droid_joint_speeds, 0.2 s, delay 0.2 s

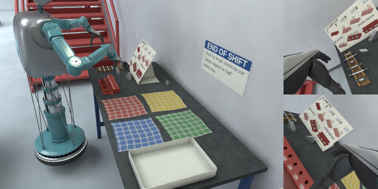R joints 9 60 -8 116 45 -68 28, 448 -386 165, 0 0 -100, 100 0 0, 96, tips 15 -12 123, 21 106 124, 4 106 125. L joints 70 31 -69 118 38 -97 73, 472 95 250, 0 0 -100, -100 0 0, 96, tips 15 12 123, 21 -106 124, 4 -106 125. Torso joints 395. Base. Camera -271 -1758 834, 49 72 -49, 84 -55 2

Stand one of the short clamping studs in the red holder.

[-0.03, 0.02, 0.02, 0.00, 0.02, 0.02, -0.01, 0.00, 0.000, 0.000, 0.000, 0.000, 0.000, 0.000, 0.000, 0.000, 0.000, 0.01, -0.02, -0.01, 0.00, -0.01, -0.02, 0.01, 0.00, 0.000, 0.000, 0.000, 0.000, 0.000, 0.000, 0.000, 0.000, 0.000, 0.000, 0.075, 0.244, 0.00]
